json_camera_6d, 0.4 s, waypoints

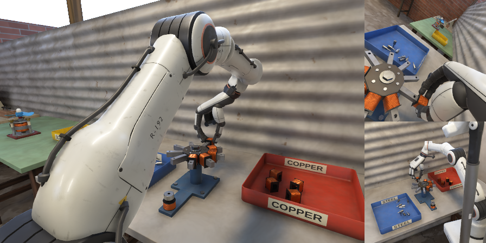R 111 67 820, 3 97 24, -84 -10 53, 25, tips 22 43 177, 34 90 178, 9 89 178, -14 58 84, -30 58 76. Base. Camera 414, -3 -97 -24
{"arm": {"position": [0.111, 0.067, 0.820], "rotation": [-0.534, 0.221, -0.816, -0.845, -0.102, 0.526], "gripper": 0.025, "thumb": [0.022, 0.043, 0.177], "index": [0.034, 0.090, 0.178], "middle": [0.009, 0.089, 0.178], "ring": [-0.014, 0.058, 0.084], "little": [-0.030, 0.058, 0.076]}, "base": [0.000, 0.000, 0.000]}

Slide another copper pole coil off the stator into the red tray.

{"arm": {"position": [0.123, 0.018, 0.815], "rotation": [-0.535, 0.225, -0.814, -0.844, -0.102, 0.527], "gripper": 0.011, "thumb": [0.022, 0.054, 0.174], "index": [0.033, 0.084, 0.176], "middle": [0.009, 0.083, 0.176], "ring": [-0.014, 0.059, 0.080], "little": [-0.030, 0.059, 0.073]}, "base": [0.000, 0.000, 0.001]}
